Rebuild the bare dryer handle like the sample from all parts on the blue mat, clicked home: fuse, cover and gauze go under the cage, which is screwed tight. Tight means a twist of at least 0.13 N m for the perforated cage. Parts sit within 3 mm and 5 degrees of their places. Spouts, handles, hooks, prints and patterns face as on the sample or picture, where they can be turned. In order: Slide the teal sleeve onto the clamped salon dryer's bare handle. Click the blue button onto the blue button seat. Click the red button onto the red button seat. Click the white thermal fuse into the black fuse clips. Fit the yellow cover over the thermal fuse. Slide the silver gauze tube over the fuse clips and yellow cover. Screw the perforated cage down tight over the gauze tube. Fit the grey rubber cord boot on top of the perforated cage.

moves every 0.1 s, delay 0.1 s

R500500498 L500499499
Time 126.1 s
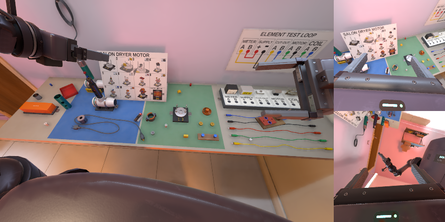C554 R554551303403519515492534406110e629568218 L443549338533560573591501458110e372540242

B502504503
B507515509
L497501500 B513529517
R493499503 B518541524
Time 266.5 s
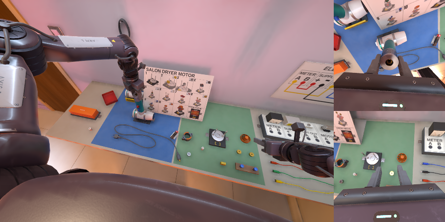C554 R606634307502579562600500497039e624518222 L456632370499600500580500440041e417534314

L500500500500533500500e504501502
L500500500500539500500
L500500500500538500500e502501501
L500500500500528500500
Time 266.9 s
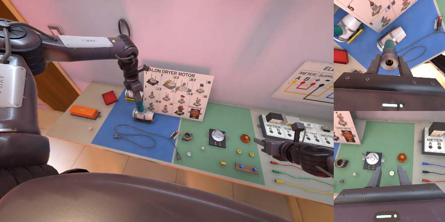C554 R606634307502579562600500497039e624518222 L456632370499600500551500414041e417533314

L500500500500515500500e502505502
L500500500500509500500
L500500500500506500500
L500500500500503500500
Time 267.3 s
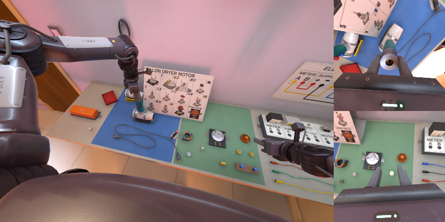C554 R606634307502579562600500497039e624518222 L456632370499600500523500403041e417534314

hold
L500500499500500500500
hold
L500500499500502500500
L500500499500516500500
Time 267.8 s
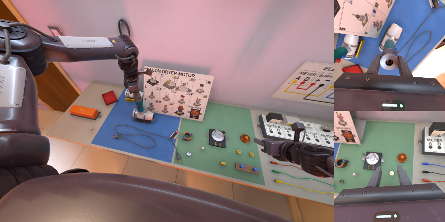C554 R606634307502579562600500497039e624518221 L456632370499600500520500402041e417534314

L500500500500532500500e503503502
L500500499500539500500
L500500499499537500500
L500500499499526500500
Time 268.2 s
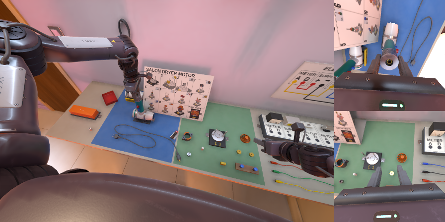C554 R606634307502579562600500497039e624518221 L456633370499600501480500402041e417534313

L500500499500515500500
L500499499500509500500
L500499499500507500500
L500499499500504500500
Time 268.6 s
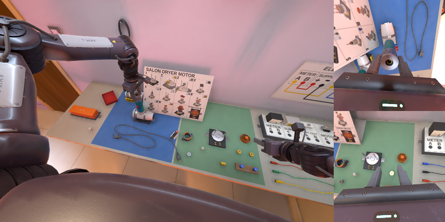C554 R606634307502579562600500497039e624518221 L456633370499600500453500412041e417532313

hold
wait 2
L500499499500500500511
hold
hold
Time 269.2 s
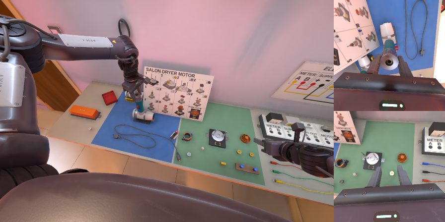C554 R606634307502579562600500497039e624518221 L456633370499600500449500414041e418532313

hold
L499500499500497500500
L498500499500484500500
L498500499500469500500
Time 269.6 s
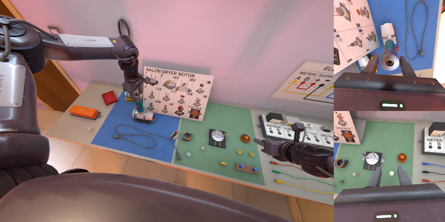C554 R606634307502579562600500497039e624518221 L456633370499600500454500411052e417532313

L498500498500458500500
L499500499501452500500
L499500499501450500500
L499499498501450500500
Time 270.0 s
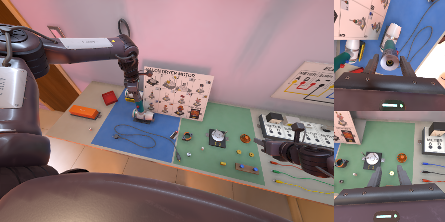C554 R606634307502579562600500497039e624518221 L456633370499600500517500402052e416536313

L499499498501450500500
L499499499500450499500
L499499499500450499500e501505501
L499500499501450500500e505498502
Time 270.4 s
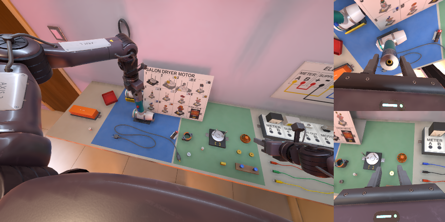C554 R606634307502579562600500497039e624518221 L456632370499600500581500441052e414541313

L500499499501455500500
L500499498500463500500e504501502
L499500498500478500500
hold
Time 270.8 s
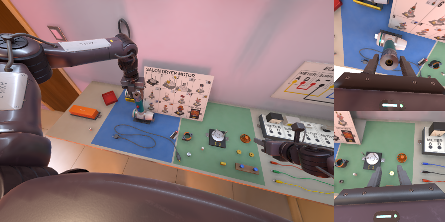C554 R606634307502579562600500497039e624518221 L456633370499600500600501498052e414540313

L499500499500499500500
L499500499500500500487
hold
L499499499
hold
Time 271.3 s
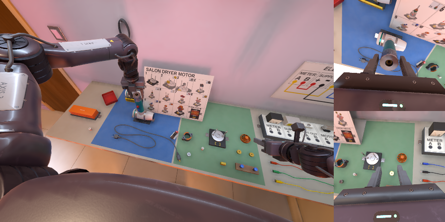C554 R606634307502579562600500497039e624518221 L456633370499600500600501501052e414540313

hold
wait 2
L499500499500500500496
L499501499500503500500
L499501499500517500500
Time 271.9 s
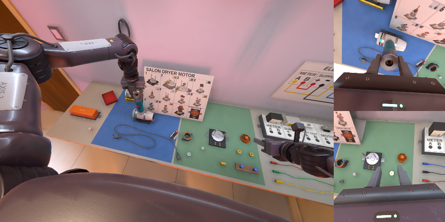C554 R606634307502579562600500497039e624518221 L456633370499600500600501501042e414540313

L499501499500532500500
L499501499500539500500
L499501499500538500500
L499501499500527500500
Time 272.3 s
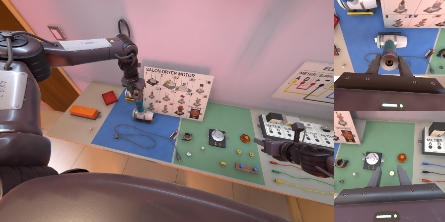C554 R606634307502579562600500497039e624518222 L456633370499600500593501462042e415539314

L499501499500516500500
L499501499500510500500
L499501499500507500500
L499501499500505500500
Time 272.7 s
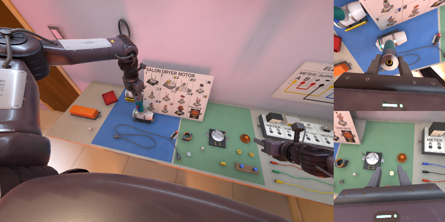C554 R606634307502579562600500497039e624518222 L456633370499600500578501437042e415538314

hold
hold
L499501499499517500500e507495502
L499501499499534500500
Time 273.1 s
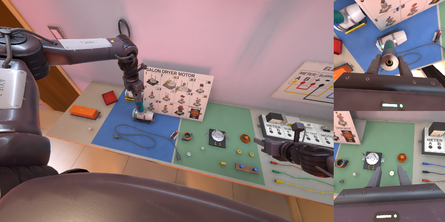C554 R606634307502579562600500497039e624518221 L456633370499600500575501434042e415537314

L499500499500540501500
L498500499500539501500
L498500499500528500500e503500501
L498500499500516500500
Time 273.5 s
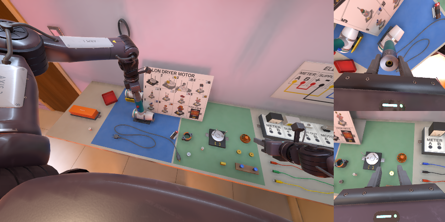C554 R606634307502579562600500497039e624518221 L456633370499600500531500405042e417534314

L498500499500510500500
L498500499500508500500
L499500500500505500500
hold
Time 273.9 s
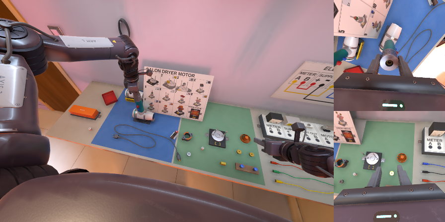C554 R606634307502579562600500497039e624518221 L456633370499600500514500401042e417534314

hold
L499499499501501500512
hold
hold
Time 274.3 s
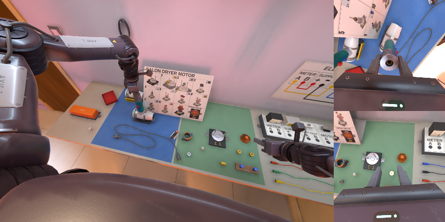C554 R606634307502579562600500497039e624518221 L456633370499600500513500401042e417534314

L499500499500501499500
L499500499
hold
L499494499
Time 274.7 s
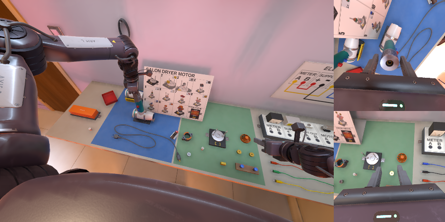C554 R606634307502579562600500497039e624518221 L456633370499600500512500401054e417534313

L499484499
L501472496499504500500
L505464491497510499500
L513467483495514499500
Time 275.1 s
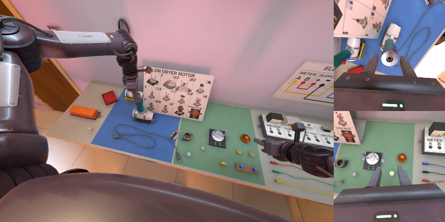C554 R606634307502579562600500497039e624518221 L456626369499600499509499400054e416530312

L523478472495516498500
L529492465495517498486
L531503462494517497500
L531511462494516497500
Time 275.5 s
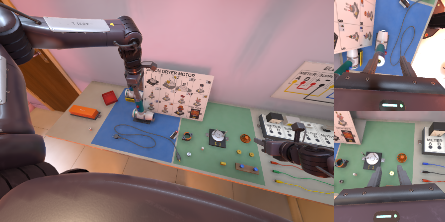C554 R606634307502579562600500497039e624518221 L466616359501600492486493401054e417525311

L530516463494516496500
L530518464495517496500
L529520465495517495500
L528522465495516495500
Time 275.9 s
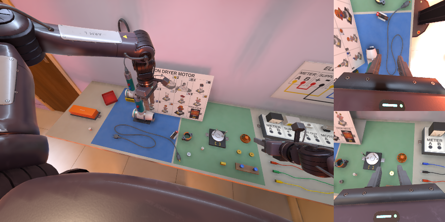C554 R606634307502579562600500497039e624518221 L480623343503599483461486409040e421527313

L527524466495516495500
L526525467495516494500
L526526468495516494500
L525528468496516494500
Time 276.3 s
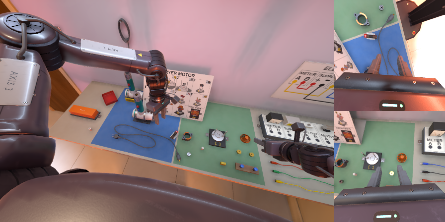C554 R606634307502579562600500497039e624518221 L492634329505597475438483423040e427533317

L524530469496516493500
L523532470495516493500
L522533472496515493500
L520535474496515492500
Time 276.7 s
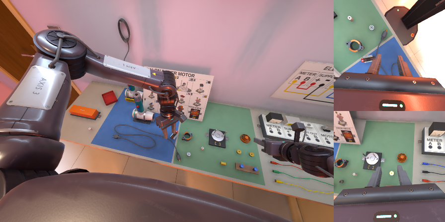C554 R606634307502579562600500497039e624518221 L504647315507594467420485442040e437542320

L519536476496515492500
L516539479496515492500
L512541483496515491500
L507537489497512492500
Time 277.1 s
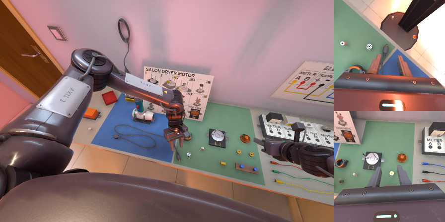C554 R606634307502579562600500497039e624518221 L513664305509591459407492463040e448554321

L502528495499507495500
L499517498500504497500
L499507499
hold
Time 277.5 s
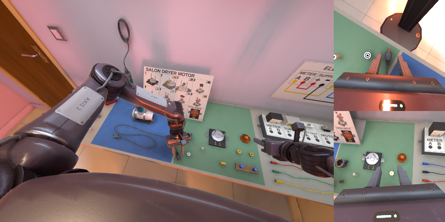C554 R605634307502579562600500497039e623518221 L515677302510588455403499476040e453563319

L499499500
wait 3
L498499500
hold
hold
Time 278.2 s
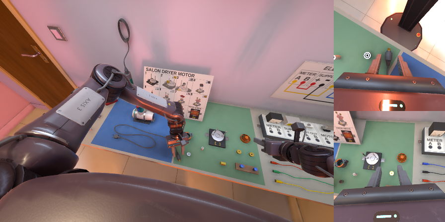C554 R605634307502579562600500497039e624518221 L515677302511589455403500476040e453563319

hold
L500506498499499500500
L501513496499498500500
L500514496
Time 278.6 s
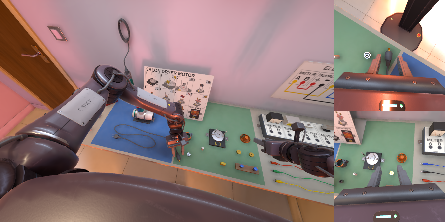C554 R606634307502579562600500497039e624518221 L515679302511588454403499475040e454564319

L500513498
L500512498
L499510499
L499506499
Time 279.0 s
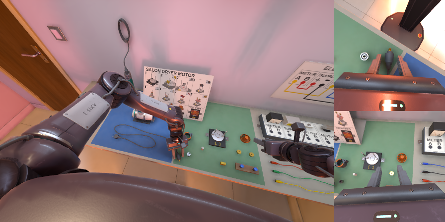C554 R605634307502579562600500497039e623518221 L516685301511588454403499475040e456568318

hold
hold
L498499500500500499474
hold
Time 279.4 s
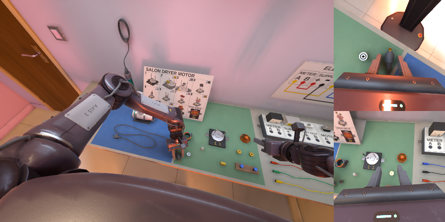C554 R605634307502579562600500497039e624518221 L516686301511588454403499475040e456569318

L499499499
hold
hold
hold
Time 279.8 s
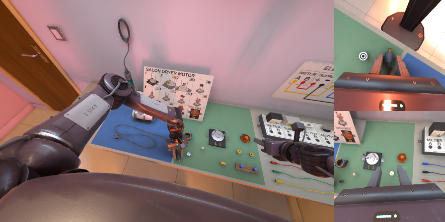C554 R605634307502579562600500497039e624518221 L516686301512588454403500475024e456569318

hold
hold
hold
L499499499500500500490
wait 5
L499489500501500500500
L498478500503500501500
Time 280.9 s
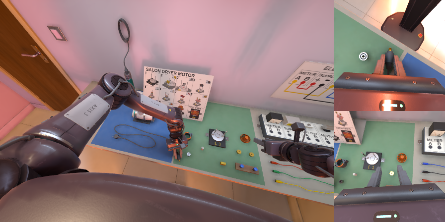C554 R605634307502579562600500497039e624518221 L516685301512588454403500475020e456569318

L495467504508499503500
L492460508513499504500
L488457514516500505500
L483458518517500506500
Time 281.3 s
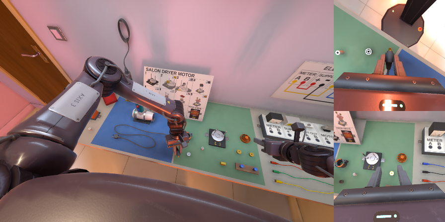C554 R605634307502579562600500497039e624518221 L514670304508594468404499474020e451558320

L480459521517500505500
L478461524517500505500
L477463526517500506500
L476463527517499506500
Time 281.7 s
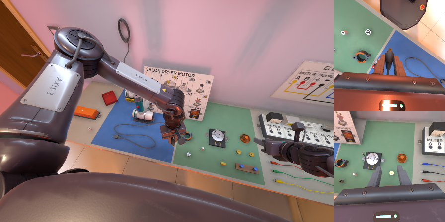C554 R606634307502579562600500497039e624518221 L505653314500600494404498473020e446540320

L474464528517499505500
L473465529517500505500
L473467529517500505500
L472468530518499505500
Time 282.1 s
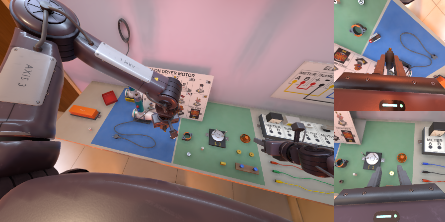C554 R606634307502579562600500497039e624518221 L494637327492598520404498472020e441526317

L472468531518499505500
L471468532518500505500
L470471532517500505500e494480489
L469472533517499505500e494483490
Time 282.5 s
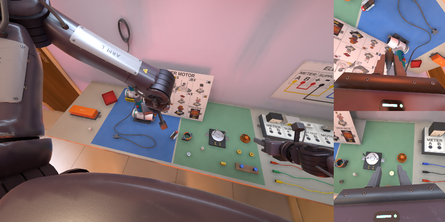C554 R606634307502579562600500497039e624518221 L482623341485588545404498471020e435516313

L469473533518499505500e492489492
L468475534518500505500
L466480536518500505500
L466487535518500505500
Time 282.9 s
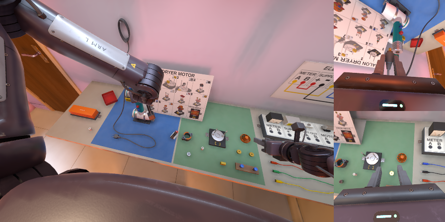C554 R606634307502579562600500497039e624518222 L468612357478572566405499470020e431510308

L470501532518500504500e496516509
L475515527516500504500e500528516
L484522515512500503500e510530517
L494521505508500502500e516526515
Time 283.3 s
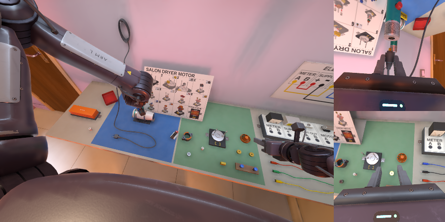C554 R606634307502579562600500497039e624518222 L456614370474552581405500470020e429516311

L499512499504500501500
L500504497
hold
hold
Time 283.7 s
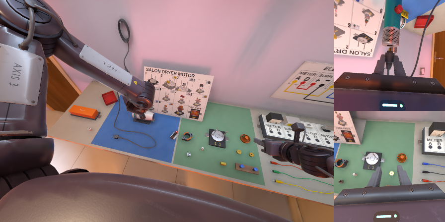C554 R606634307502579562600500497039e624518221 L456619370473547584405500470020e432523315

hold
hold
hold
hold
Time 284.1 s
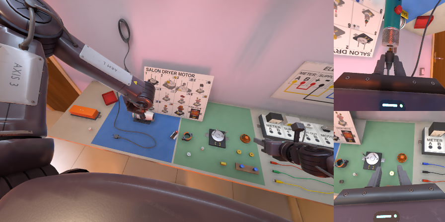C554 R606634307502579562600500497039e624518221 L456619370474547584405500470020e433523315

L499499499
L499502500e500504501
L499505501e498510503
L499507500e497514504
L499507500e496512503
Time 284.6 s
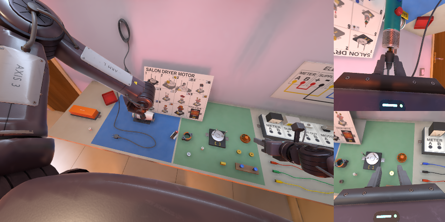C554 R606634307502579562600500497039e624518222 L456621371473547584405500469020e432525316

L499507499500500500500e500511503
L498507498
L498508499499500500500
hold
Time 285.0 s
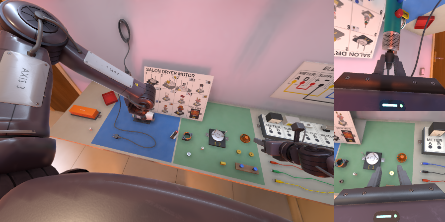C554 R606634307502579562600500497039e624518222 L456622372473545585405500470020e431529317

hold
L499513499496500499500e494504500
L499517499494500498500e491508500
L498519498e490509500
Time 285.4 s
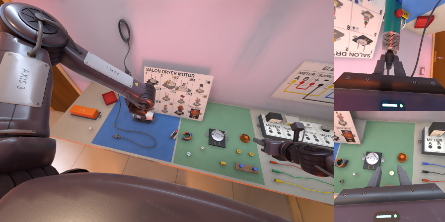C553 R606634308502579562600500497039e624519223 L456622373473546585405500469020e430529318

Le491508500
hold
hold
hold
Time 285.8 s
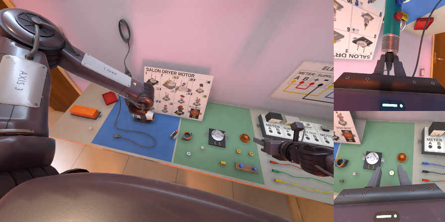C553 R606634308502579562600500497039e624519223 L456623372473547584405500470020e428531318

hold
hold
L499506500498500499500
L499501500500500500500
L499499500
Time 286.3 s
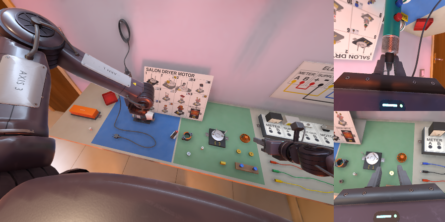C554 R606634308502579562600500497039e624519223 L456624372473547584405500469020e428531318

hold
hold
L499499500501500499518
hold
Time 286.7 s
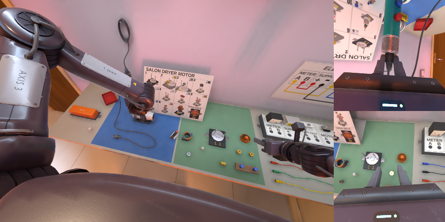C554 R606634307502579562600500497039e624518222 L456624371473548584405499469020e428531317

hold
hold
hold
hold
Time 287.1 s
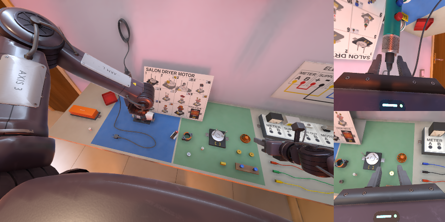C554 R606634307502579562600500497039e624518221 L456623371473547584405500469038e428531316

L500499497
L502495490
L504491482
L508487474e524486501
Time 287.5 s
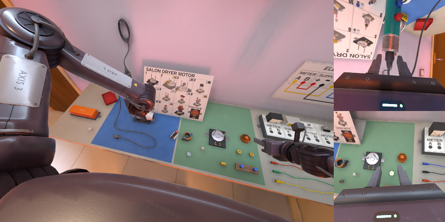C554 R606634307502579562600500497039e624518221 L457622368473547584405500469038e428531316

L510482469500500500500e550467496
L510475467e561455487
L509472467e555456479
L505477473e539468479
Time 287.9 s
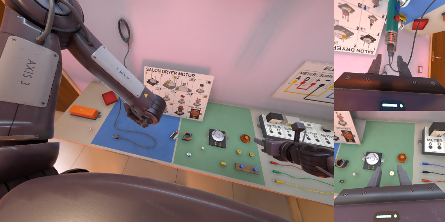C554 R606634307502579562600500497039e624518221 L461613355474547584405500470038e446519314

L502484481e523479484
L499492491
L498498497
hold
